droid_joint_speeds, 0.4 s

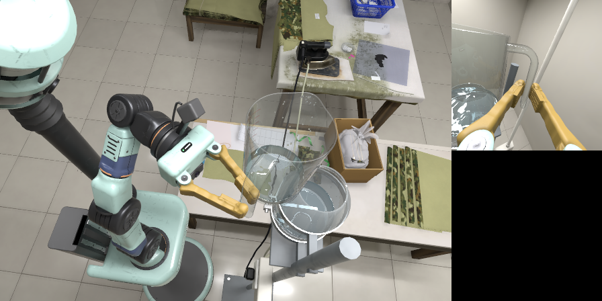R joints -71 -2 50 82 -101 42, 297 22 1107, 85 -53 -3, -53 -85 8, 9. Torso joints 935. Camera 284 -98 1486, -5 45 -89, 99 13 1

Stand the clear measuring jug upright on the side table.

[-0.12, -0.07, 0.66, 0.29, 0.20, 0.81, 1.00, 0.000]
